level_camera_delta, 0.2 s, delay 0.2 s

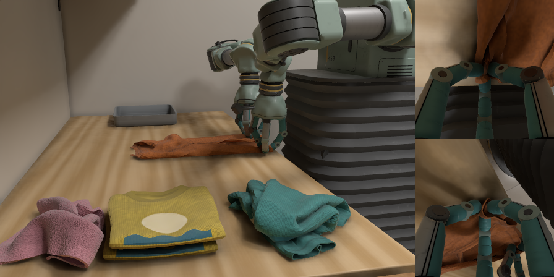R 127 273 1134, 2 99 -12, 64 -11 -76, 10, tips 0 -14 145, 11 6 144, -10 6 144. L 155 277 998, -2 99 12, -71 -10 69, 6, tips 0 12 143, 9 -5 143, -10 -6 144. Base. Camera 289, 0 24 97, 100 0 0

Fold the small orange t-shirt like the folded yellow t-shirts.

R499502500500500500510t500496502i505503503m494504503 L500500499500500500514t500506503i507496504m494497503 B500500500
